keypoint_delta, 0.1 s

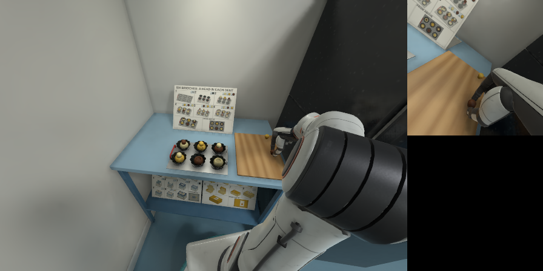R 392 542 532, 0 100 -1, 14 1 99, 8, tips 21 45 177, 22 87 178, 10 63 94, -14 59 84, -31 58 76. Base. Head -10 39. Camera 1441, 0 63 78, 100 0 0

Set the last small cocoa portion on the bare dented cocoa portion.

R500486500502499508500499491t501505499i501495499m500500500r500500500l501500500
